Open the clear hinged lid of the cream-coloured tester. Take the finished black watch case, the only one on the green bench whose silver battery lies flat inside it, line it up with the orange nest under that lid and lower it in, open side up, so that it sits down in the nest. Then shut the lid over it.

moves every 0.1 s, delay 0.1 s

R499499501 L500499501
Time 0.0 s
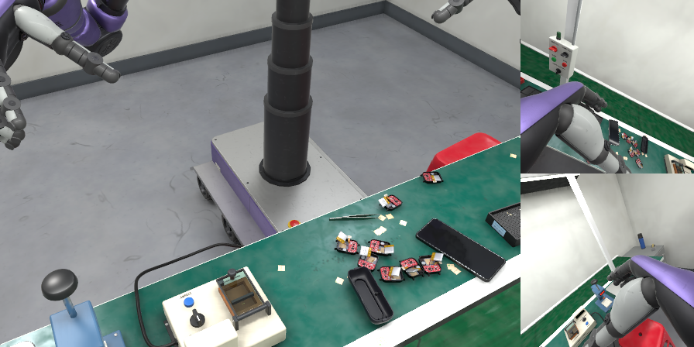C541 R411610428572551452447496416168t526482716i537682718m507683719r478684713l451681680e372654588 L606604471443556441420475554168t526518716i537318718m507317719r478316713l451319680e691623602

Ri499500500m500497500
Ri496500500m500466497r500482502l500496502 L499499501
Ri493500499m501423474r501428488l503461511
Ri492500499m503406433r503397448l510407492
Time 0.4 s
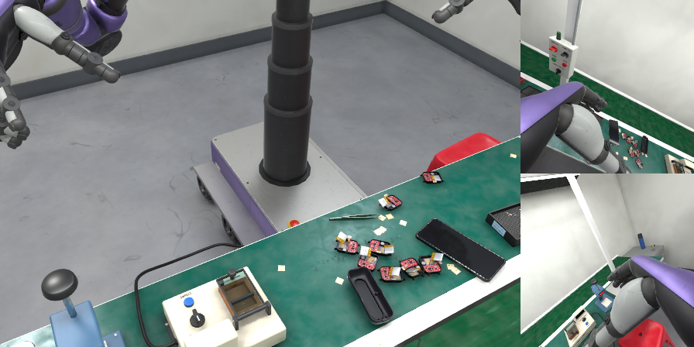C541 R411610428572551452447496416163t526482716i534682718m507661718r478672714l451677682e372654588 L606604471443557441420475554168t526518716i537318718m507317719r478316713l451319680e691623602

Ri494501499m503433425r504414407l513395443
Rm503473447r504461420l509434421
Rm501494480l502482438
Rm501499489l500501477
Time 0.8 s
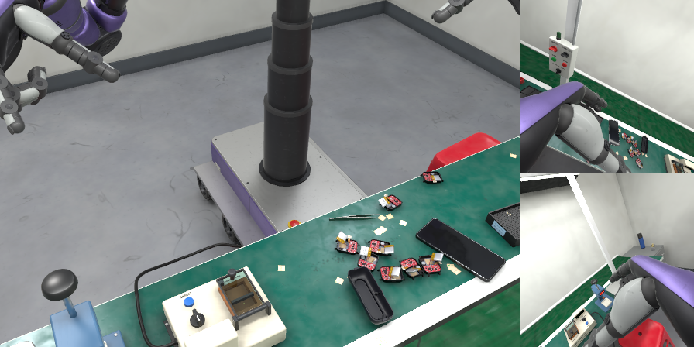C541 R411610428572551452447496416122t526481716i527683717m510577639r482570621l463566621e372653588 L606604472443557441420475554168t526518716i537318718m507317719r478316713l451319680e691623602

Rr500500497l501500495
R501500501499499501500t500505501i499487502r500501498l501501495 L501498503
R504502498496496504500t500512501i499481502 L506497508500499500500
R508504495493494507500t500512501i500483501 L512495512500498500500
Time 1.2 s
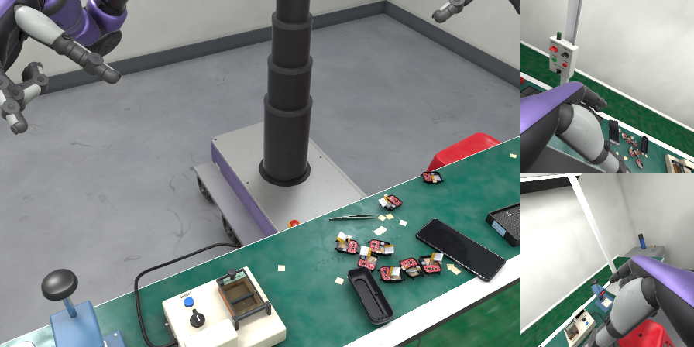C541 R412610428571552453448494415114t527484717i526674719m511576631r483570616l463567606e372653588 L607604472443557441420475554168t526518716i537318718m507317719r478316713l451319680e691623603

R512506493491492509500t500513500i500487500 L516494515500498500500
R515507492489491511500t500513500i500487500 L515493515500498500500
R517507493488491511500t500513500i500487500 L513494513
R517507494488491511500t500513500i500487500 L509495510500499500500e507495510
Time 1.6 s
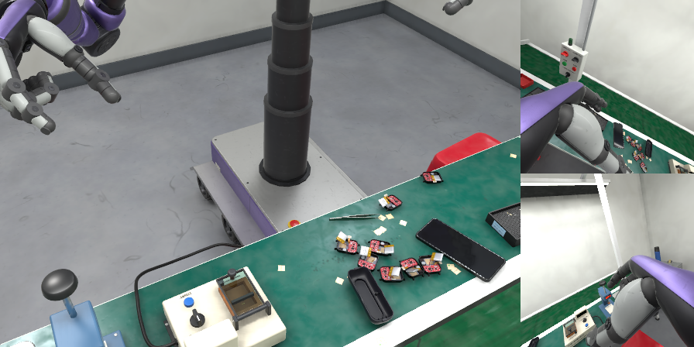C541 R417613424569557455463475411086t527502717i526654719m511576631r483571616l463568605e370653588 L614602478445556438418475551168t526518716i537318718m507317719r478316713l451319680e695622609

R516507494489491511500t500512500i500487500 L504497506
R516507493489491511500t500512500i500487500 L501499502
R515507492489491511500t500511500i500488500
R516507492489491510500t500511500i500495500
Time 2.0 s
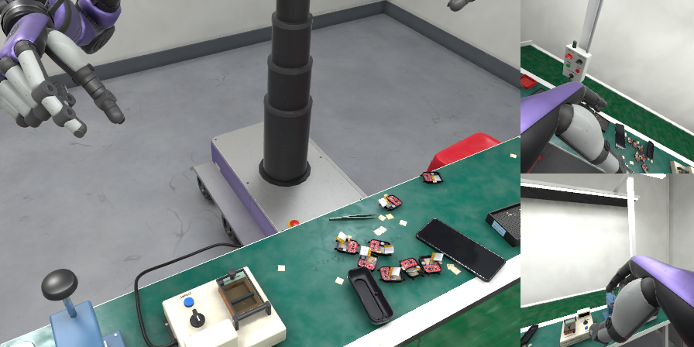C541 R425617420565562456483455412063t527517718i526638719m511576631r483571616l463568605e367650588 L616601480445556438417475551168t526518716i537318718m507317719r478316713l451319680e697621612

R516507493489491510500t500511500i500495500
R516507494488491511500t500510500
R515507493488491511500t500502500i501494500m500500498r500500499l501501499
R516507493489490510500i500499500m500500499r500499500l501500500
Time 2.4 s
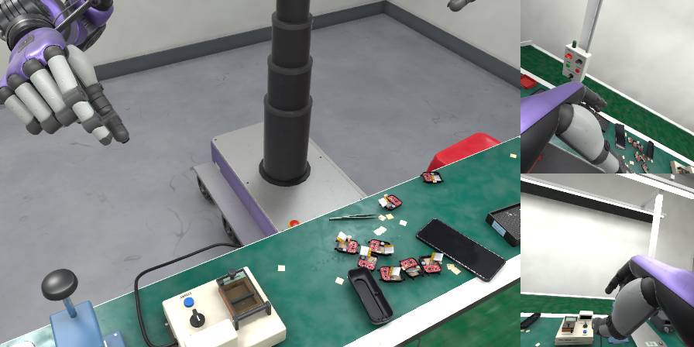C541 R432620416560566455506440420047t527530718i526631719m511576630r483571616l463568605e362647584 L616601479445556438417475551168t526518716i537318718m507317719r478316713l451319680e697621612

R516507492489490510500t500501500i500498500r500499500
R516507493489491511500t500511499i500491499m500500497r500500497l500500497
R516507493489491511500t500504500i500501500m500500501r500501500l500501500
R516507493489490511500l500500501
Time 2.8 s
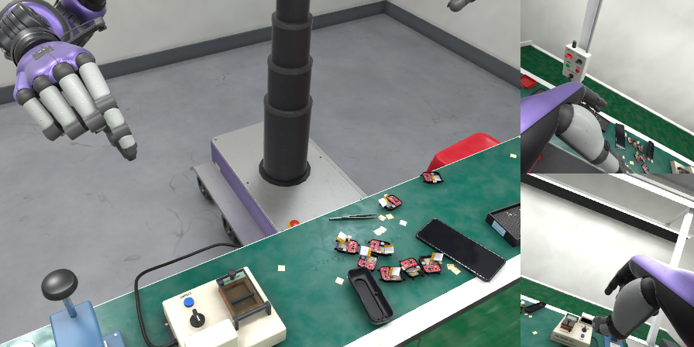C541 R439624412555568453529431434039t527535717i527625719m511576628r483570614l463568603e358645577 L616601479445556438417475551168t526518716i537318718m507317719r478316713l451319680e697621612

R516508492490490511500r500500502
R516507492490490511500
R516507493489490511500
R516506494489490511500
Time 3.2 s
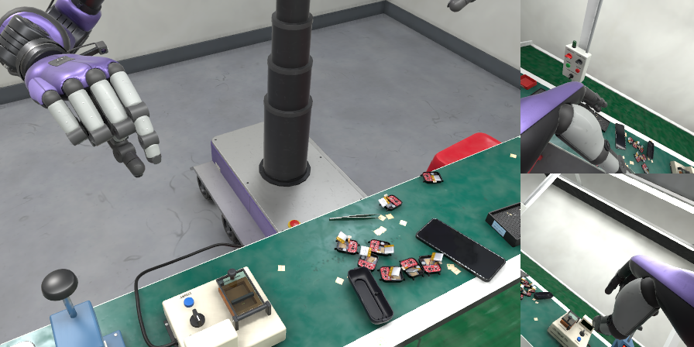C541 R446628408551570450551429452044t527533718i527630719m511576630r483570616l463568605e357644568 L616601479445556438417475551168t526518716i537318718m507317719r478316713l451319680e697621612

R515507493490490511500
R516507493490490511500
R516508493490491511500 L499499501
R516507493489490511500
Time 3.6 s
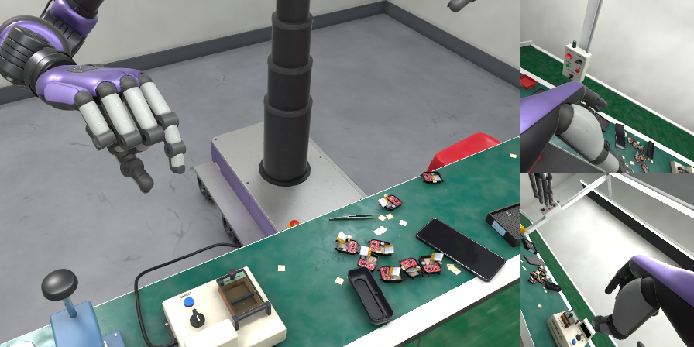C541 R453632404546570446569433473044t527533718i527630719m511576630r483570616l463568605e357643558 L616601479445556438417475551168t526518716i537318718m507317719r478316713l451319680e697621612

R516507493489490512500
R516507493490490512500
R516507493490490511500
R515507494489490511500
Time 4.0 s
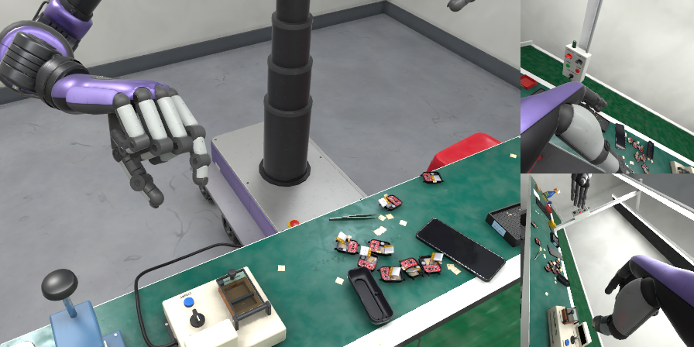C541 R460636400542569441583445495044t527533718i527631719m511576630r483570616l463568605e356641547 L616601479445556438417475551168t526518716i537318718m507317719r478316713l451319680e697621611

R515507494489490511500
R515507493490490511500
R516507493490490511500
R516507493489490511500
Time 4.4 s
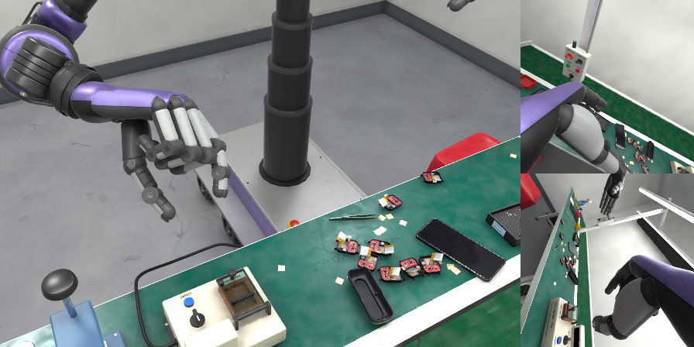C541 R467639396539566436591462516044t527533718i527631719m511576630r483570616l463568605e356637536 L616601480445556438417475551168t526518716i537318718m507317719r478316713l451319680e697621611

R515508494489490511500
R515509494489490511500
R515511494489490511500
R514516494490491511500
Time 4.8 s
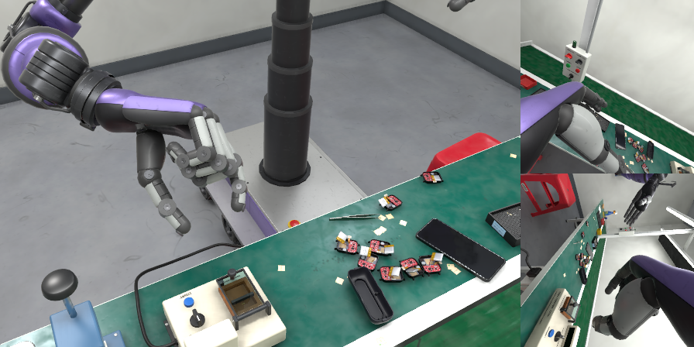C541 R474643392538562431592483535044t527533718i527631719m511576630r483570616l463568605e356633526 L616601480445556438417475551168t526518716i537318718m507317719r478316713l451319680e697621611

R512525495491492509500
R509533497493493506500
R504533499
R500526501499499500500
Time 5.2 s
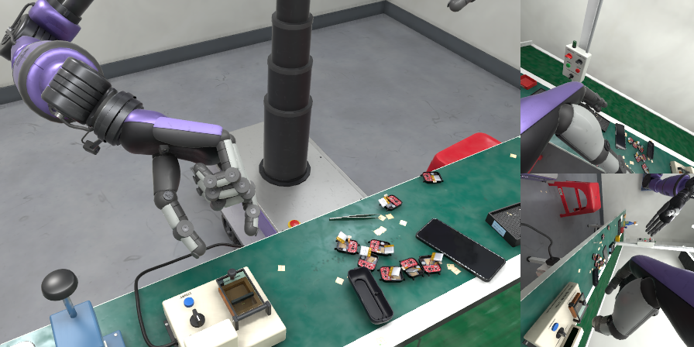C541 R479655389537559428589501546044t527533718i527631719m511576630r483570616l463568605e358631519 L616601479445556438417475551168t526518716i537318718m507317719r478316713l451319680e697621611

R499513503
hold
hold
hold
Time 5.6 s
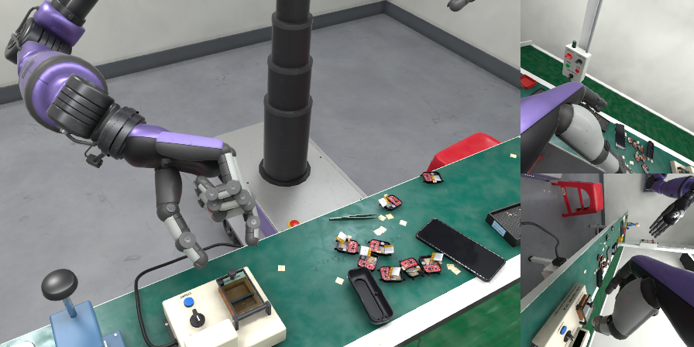C541 R479660389538558428588500547044t527533718i527631719m511576630r483570616l463568605e359634522 L616601479445556438417475551168t526518716i537318718m507317719r478316713l451319680e697621611

hold
hold
R499499502 L498498502
R498499502
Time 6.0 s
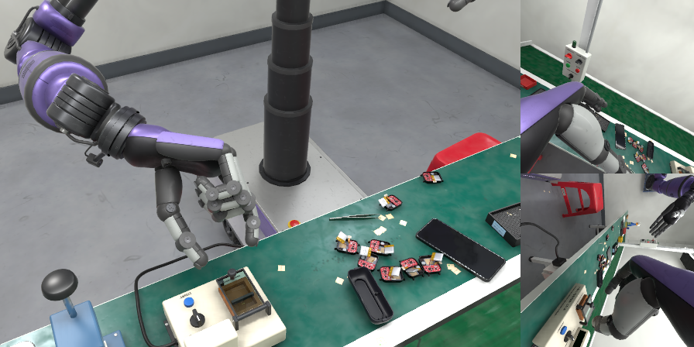C541 R479660389538559428588500547044t527533718i527631719m511576630r483570616l463568605e359634521 L616601479445556438417475551168t526518716i537318718m507317719r478316713l451319680e697621612

hold
hold
R500499501
hold
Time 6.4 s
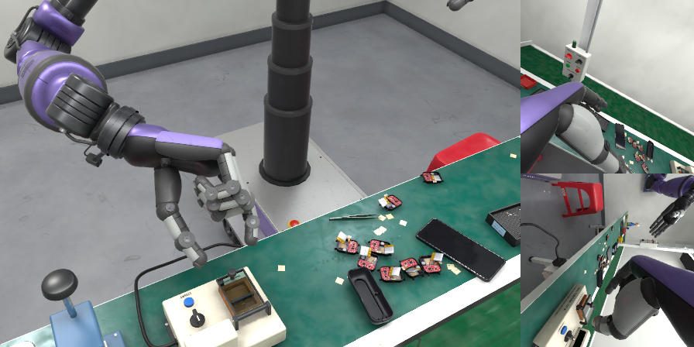C541 R479660389538559428588500547044t527533718i527631719m511576630r483570616l463568605e359634522 L615601480445556438417475551168t526518716i537318718m507317719r478316713l451319680e697621611

R500504501
R500512499
R500519497
R501521497 L499499501
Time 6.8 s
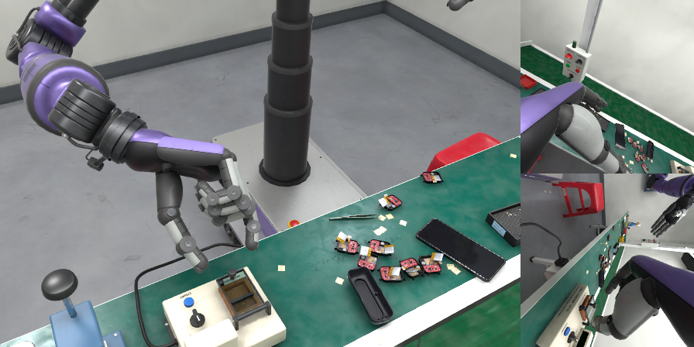C541 R479664389537559428588500547044t527533718i527631719m511576630r483570616l463568605e360635522 L615601480445556438417475551168t526518716i537318718m507317719r478316713l451319680e697621611

R501521497
R501518497
R501514496500500500500
R502510496
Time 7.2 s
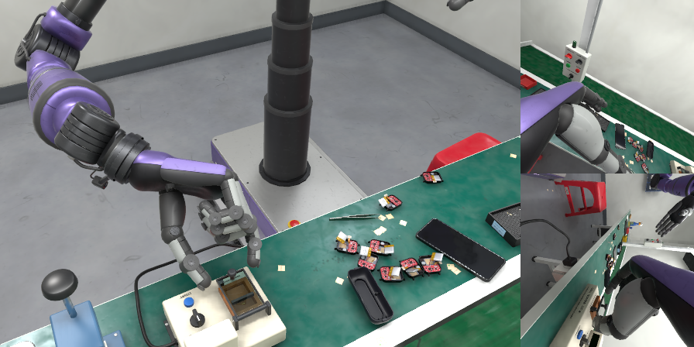C541 R480673387538559428588500547044t527533718i527631719m511576630r483570616l463568605e363638522 L615601480445556438417475551168t526518716i537318718m507317719r478316713l451319680e697621611

R501505498
R500501501
hold
hold
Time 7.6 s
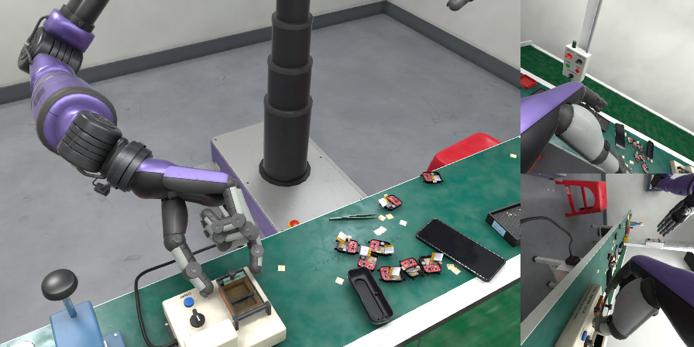C541 R481675385538559429588500547044t527533718i527631719m511576630r483570616l463568605e365639521 L615601480445556438417475551168t526518716i537318718m507317719r478316713l451319680e697621611

Rt500507500i500499500
Rt500510500i500491500
Ri500489500
Rt499507500i499489500
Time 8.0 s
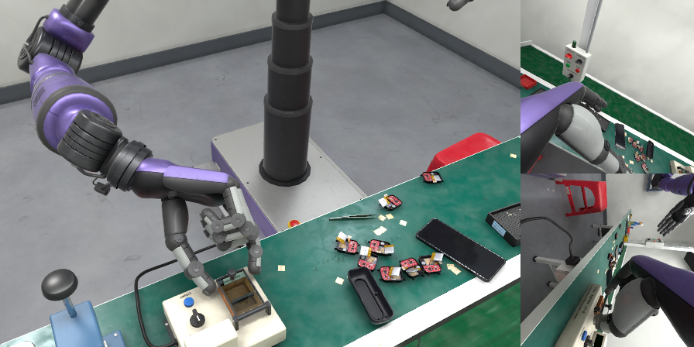C541 R481675385538559429588500547034t527540718i527626719m511576630r483570616l463568605e365639522 L615601480445556438417475551168t526518716i537318718m507317719r478316713l451319680e697621611

Rt499501500i499496500
Rt500502500i500499500
Rt501507499i501495499m500500498r500500498l501501498
Rt501512498i501491498m500499494r500500495l501501495
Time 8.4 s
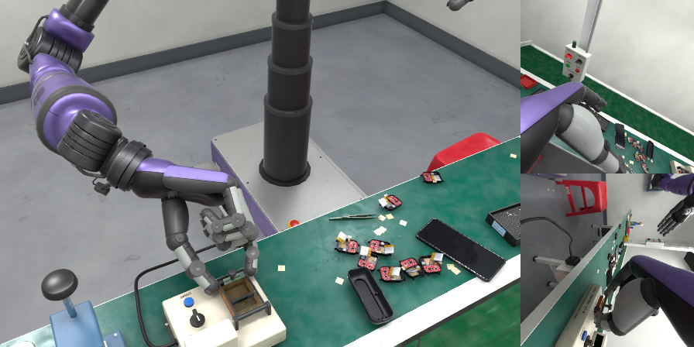C541 R481675385538559429588500547030t526542718i527621720m511576630r483570616l463568605e365639522 L615601480445556438417475551168t526518716i537318718m507317719r478316713l451319680e697621611

Rt501514497i501488497r500500495
Rm500500494r500500495l501501496
Rm500500494r500500495l501501496
R499497501i501488498m500500494r500501495l501501496
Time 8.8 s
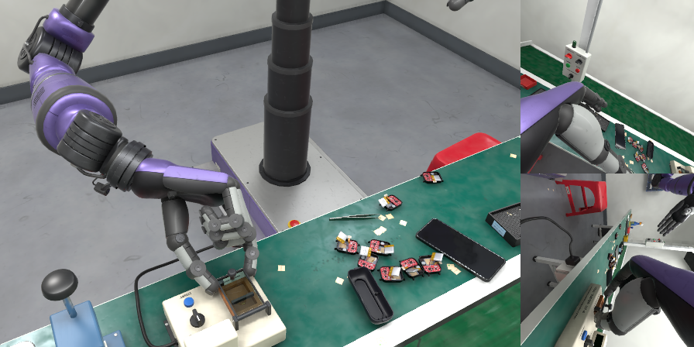C541 R481675385538559429588500547027t527544718i527619719m512576623r483570610l463570599e365639521 L615601480445556438417475551168t526518716i537318718m507317719r478316713l451319680e697621611

R499494501m500500495r500501495l501501496
R500490501m500500495r499501495l500501496
R500485500m500500495r499501495l500501496
R501481498m500501495r499501495l500501496
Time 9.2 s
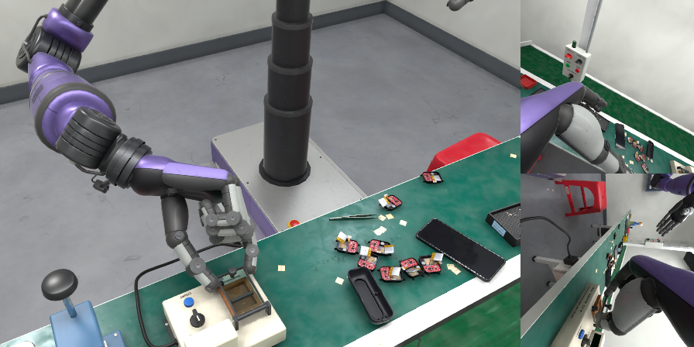C541 R481673385538559429588500547027t527544718i526619719m512576616r483571603l463571593e364639521 L615601480445556438417475551168t526518716i537318718m507317719r478316713l451319680e697621611

R503477495
R505476491t500513498m500502497r500502498l500501497
R506476488
R508478485m500502498r499503499l500501499
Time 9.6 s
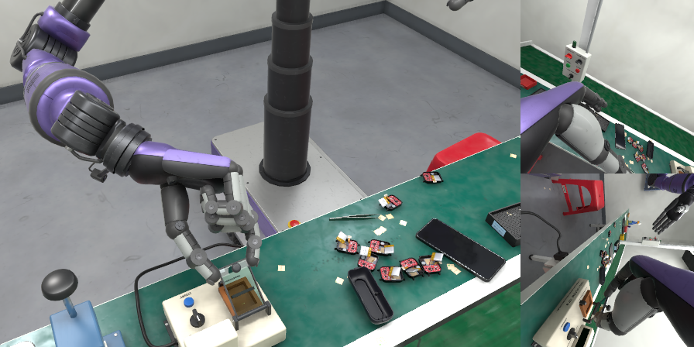C541 R483663382538559429588500547027t526544718i526619719m512577611r483572599l462573590e364636516 L615601480445556438417475551168t526518716i537318718m507317719r478316713l451319680e697621611

R509482482
R510485480i502490498r499502499
R512489479
R511493480t501511498i501491498
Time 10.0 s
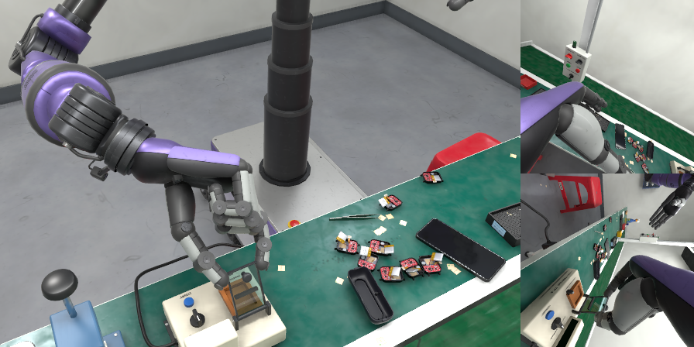C541 R487656373538560429588500547027t526545718i527618719m512579609r482575598l461573589e368633506 L615601480445556438417475551168t526518716i537318718m507317719r478316713l451319680e697621611

R509497483r500501499
R507499487t502510498
R506500490i501492498
R503500494t501509498
